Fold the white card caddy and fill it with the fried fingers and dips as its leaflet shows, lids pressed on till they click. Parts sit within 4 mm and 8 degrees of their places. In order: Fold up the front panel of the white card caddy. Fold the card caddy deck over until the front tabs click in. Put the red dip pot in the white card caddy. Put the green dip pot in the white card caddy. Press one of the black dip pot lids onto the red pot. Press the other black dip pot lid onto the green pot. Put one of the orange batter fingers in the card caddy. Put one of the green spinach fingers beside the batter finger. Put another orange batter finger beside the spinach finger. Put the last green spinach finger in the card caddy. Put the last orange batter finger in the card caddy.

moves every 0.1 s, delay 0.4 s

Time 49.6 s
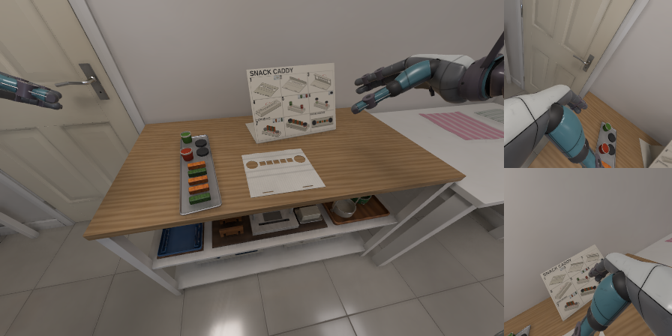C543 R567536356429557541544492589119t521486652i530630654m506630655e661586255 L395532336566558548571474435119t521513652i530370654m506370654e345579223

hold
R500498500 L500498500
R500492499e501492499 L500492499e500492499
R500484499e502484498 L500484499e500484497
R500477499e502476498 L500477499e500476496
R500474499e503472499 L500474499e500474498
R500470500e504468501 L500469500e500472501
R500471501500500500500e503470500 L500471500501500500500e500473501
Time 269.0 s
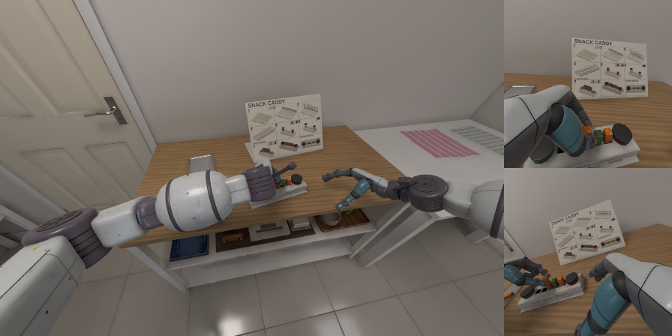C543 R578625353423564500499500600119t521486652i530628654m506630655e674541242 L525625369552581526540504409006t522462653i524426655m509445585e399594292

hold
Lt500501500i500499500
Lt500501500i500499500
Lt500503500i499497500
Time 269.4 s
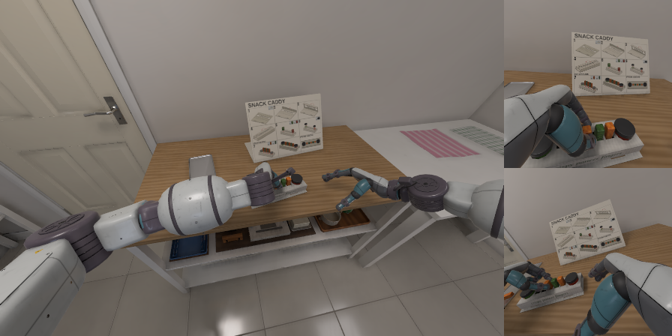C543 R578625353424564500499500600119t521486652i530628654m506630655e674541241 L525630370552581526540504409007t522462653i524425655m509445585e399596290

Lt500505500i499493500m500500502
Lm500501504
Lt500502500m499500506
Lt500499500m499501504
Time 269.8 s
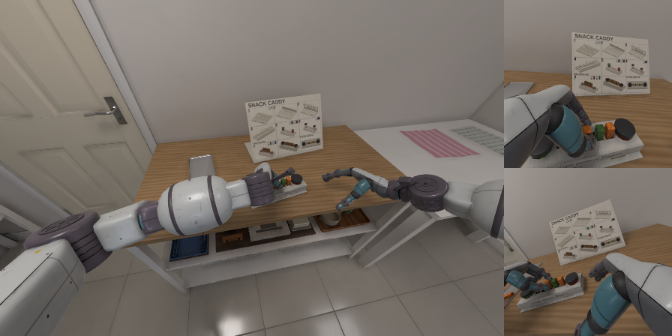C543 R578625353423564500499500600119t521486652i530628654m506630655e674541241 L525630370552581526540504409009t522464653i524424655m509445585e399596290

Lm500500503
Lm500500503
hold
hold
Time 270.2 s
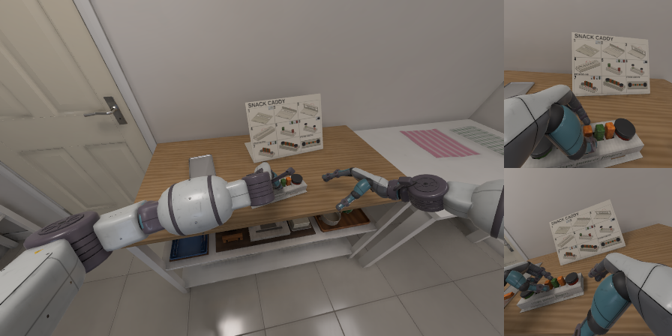C543 R578625353423564500499500600119t521486652i530628654m506630655e674541241 L525630370552581526540504409016t522468653i523417655m509446589e399596290

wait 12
L500488500
L497477498
L483474493501501498500e479488494
L465484486501501497500e462490480
L452492481501501495500e450495467
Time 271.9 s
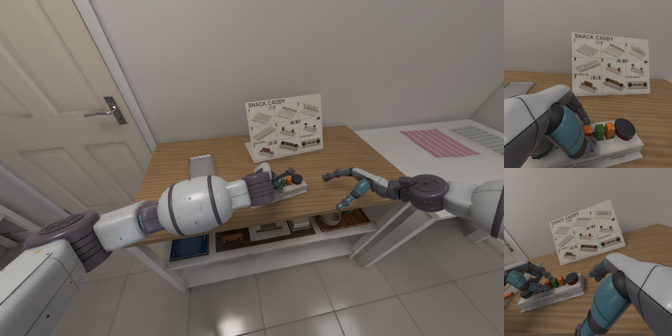C543 R578625353423564500499500600119t521486652i530628654m506630655e674541241 L525630370552581526540504409015t522467653i523417655m509446593e399596290

L448499478500502494500e447498458
L447503478500502494500e447498453
L448502479501502494500e450494450
L449503478501502494500e452492447
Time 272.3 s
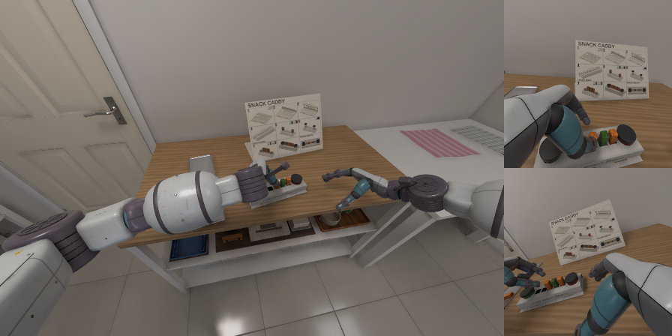C543 R578625353423564500499500600119t521486652i530628654m506630655e673541241 L518622367553580527540505408015t522467653i523417655m509446593e391593288

L448502478501502494500e455489445
L447503478501502494500e457486443
L447503479501502494500e461483443
L449505479500501494500e466482443
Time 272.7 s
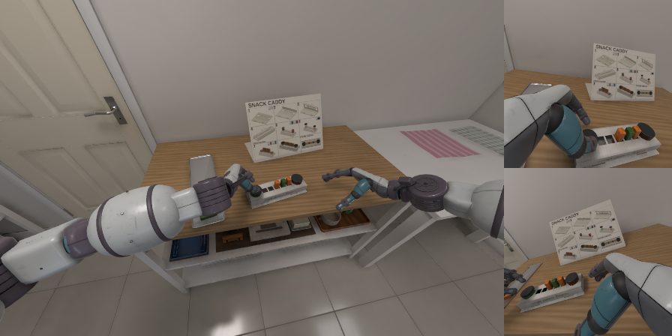C543 R578625353423564500499500600119t521486652i530628654m506630655e674541241 L498622358560575527538503408015t522467653i523417655m509446593e371591270

L450506480500501495500e470481445
L454509481501501496500e476481450
L457514482501501496500
L461517484500501497500
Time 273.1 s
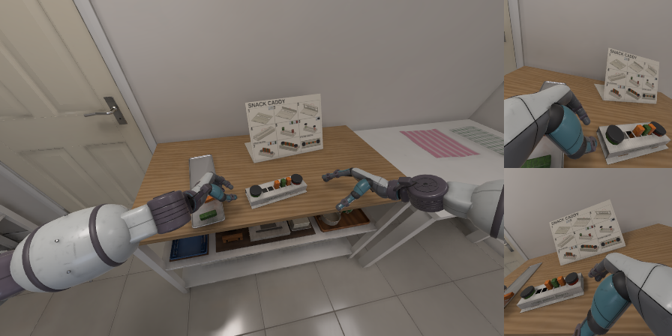C543 R578625353423564500500500600119t521486652i530628654m506630655e674541241 L477623349566570527536502407015t522467653i523417655m509446593e353586247

L465521486500501498500
L472521489
L477521491
L487513494
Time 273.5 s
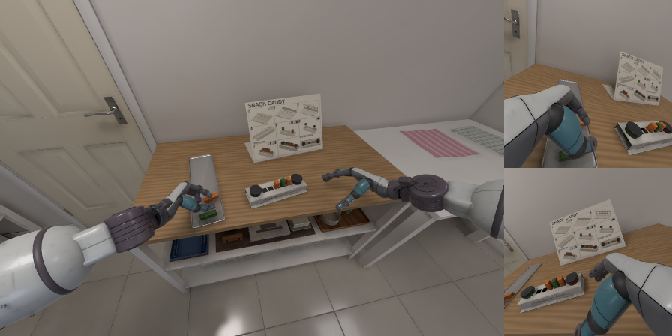C543 R578625353423564500499500600119t521486652i530628654m506630655e674541241 L458626342571566527535501406015t522467653i523417655m509446593e343579226

hold
hold
hold
hold
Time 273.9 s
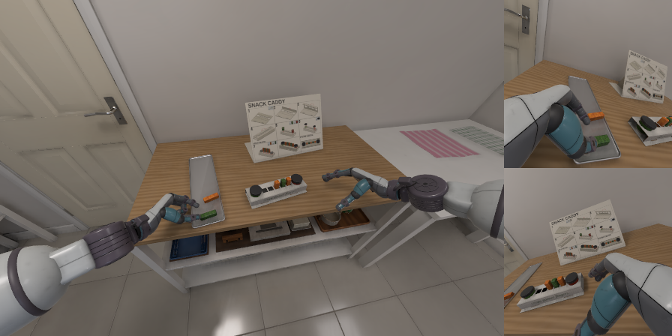C543 R578625353423564500499500600119t521486652i530628654m506630655e674541241 L445634337572564526534501406015t522467653i523417655m509446593e340576214

hold
hold
hold
hold
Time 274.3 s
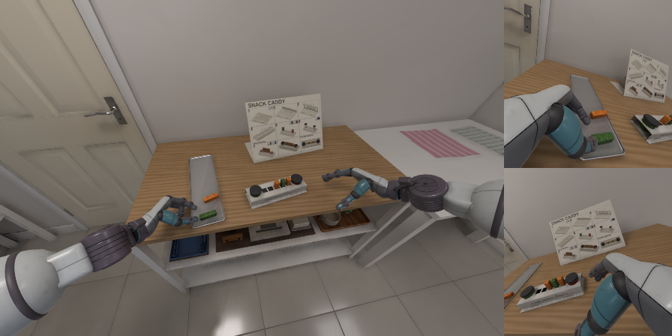C543 R578625353423564500499500600119t521486652i530628654m506630655e674541241 L444636336572564526534500406015t522467653i523417655m509446593e339576213

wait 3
L505507497500495500500
L510513494500491500500e508522497
L515514497500492500500e510525502
L516509503500496500500
L511506504
L505503501
hold
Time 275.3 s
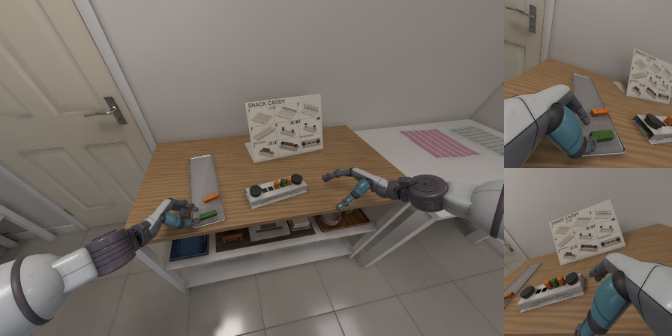C543 R578625353423564500499500600119t521486652i530628654m506630655e674541241 L446638335570564530540500408015t522467653i523417655m509446593e341581212

Lt500499500i501504499
Lt500496500i501507499
Li501506500
Lt499496500
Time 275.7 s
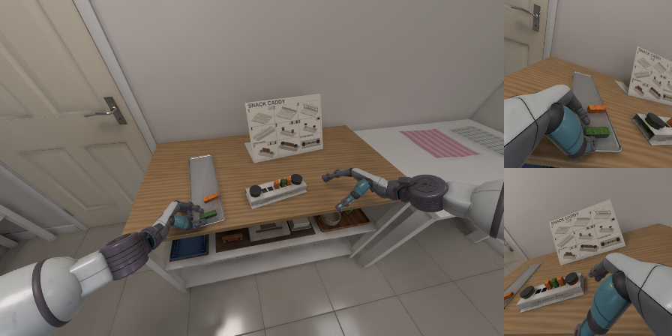C543 R578625353423564500499500600119t521486652i530628654m506630655e674541241 L450641336569564533543500410015t522467653i523417655m509446593e343586214

Lt499497500i500503500
Lt500497500
Lt500500499m500500499
hold
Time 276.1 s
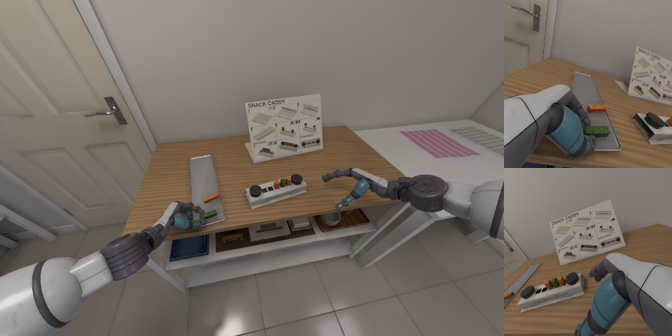C543 R578625353423564500499500600119t521486652i530628654m506630655e674541242 L450641336569564533543500410009t522464653i524422655m509446593e343586214

Lt500501500m500500498
Li500501500
hold
Lt500498500m500500499
hold
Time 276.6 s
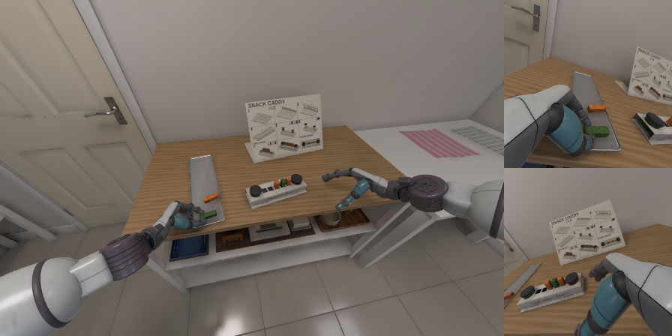C543 R578625353423564500499500600119t521486652i530628654m506630655e674541242 L450641336569564533543500410007t521462653i524424655m509446592e343586214

Li500501500
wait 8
L502491501
L504482502
L508474504
L512471506
L514470507e500494517
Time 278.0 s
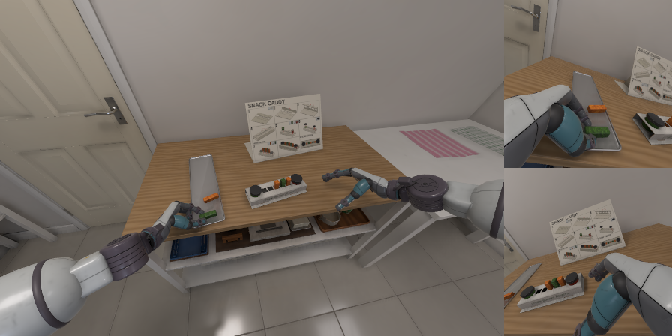C543 R578625353423564500499500600119t521486652i530628654m506630655e674541242 L450641336569564533543500410007t521463653i524424655m509446590e343586214

L513473506e500494516
L508483503e500496510
Le500498504
hold
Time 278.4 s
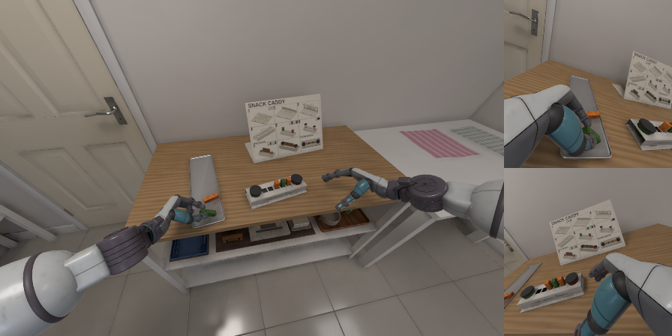C543 R578625353423564500499500600119t521486652i530628654m506630655e674541242 L453632337569564533543500410007t521462653i524424655m509446590e343584217

hold
hold
hold
hold
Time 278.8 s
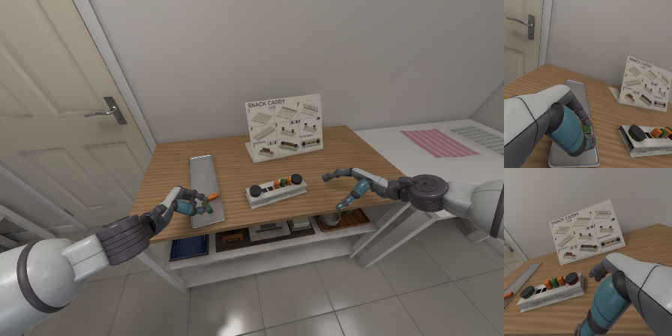C543 R578625353423564500499500600119t521486652i530628654m506630655e674541241 L457624339569565533543500410007t521462653i524424655m509446590e343582222

hold
L503486501t500497499i500503499
L509474504500500501500t501494499i501506498m500500497
L524472512499500503500m500500496e508498535
L540480520498501505500t501494499i501506499m500500496e519507555
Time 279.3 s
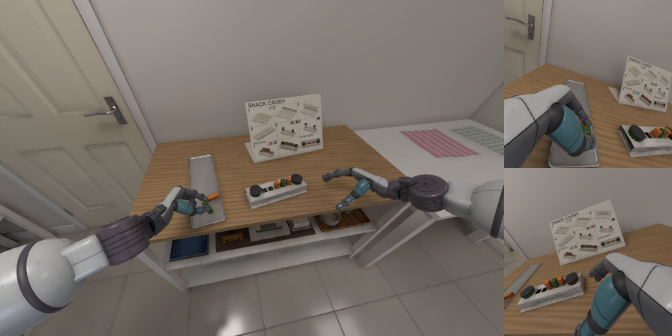C543 R578625353423564500499500600119t521486652i530628654m506630655e674541241 L457624339569564533543500410007t521462653i524424655m509446590e343582222

L552489525497501506500i501505499m500500496e529514568
L555496526497501507500m500500496e537515570
L556499526497501507500m500500496e542513569
L555498526498501507500e545509566
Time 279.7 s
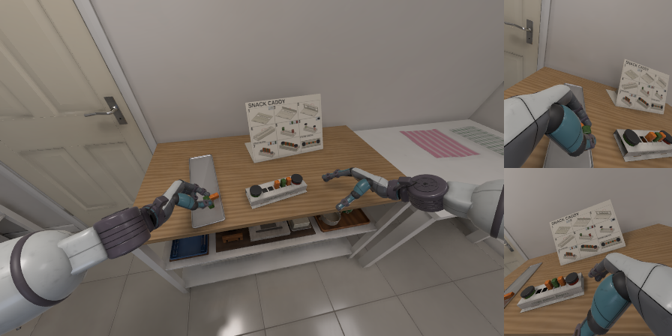C543 R578625353424564500499500600119t521486652i530628654m506630655e674541242 L461617341568566533543500410006t521462653i524426655m509446588e344581228

L555500525497501507500m500499498e548506564
L555499526497501507500e551503560
L555499526498501507500e553499556
L553499524498501507500e553496550
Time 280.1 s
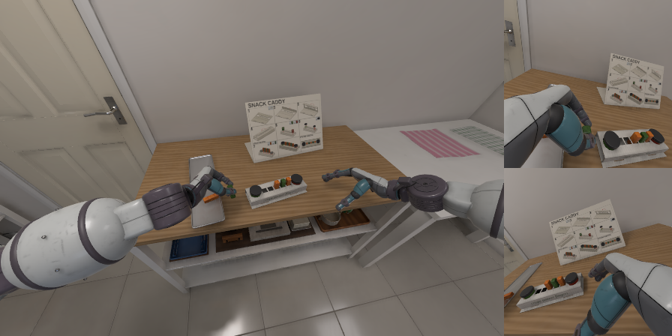C543 R578625353423564500499500600119t521486652i530628654m506630655e674541241 L482614350563572528541500409006t521461653i524426655m509446583e358587255

L545499521498501506500e546495540
L535498516499501505500e537495529
L519499509e521498516
Le507500505
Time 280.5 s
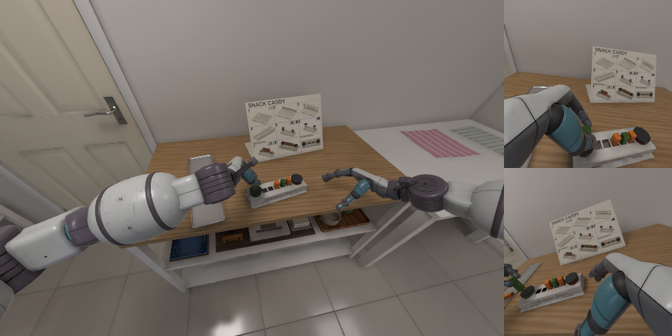C543 R578625353424564500499500600119t521486652i530628654m506630655e674541241 L504614361556579524540500408006t521461653i524426655m509445581e378588279

hold
hold
hold
hold
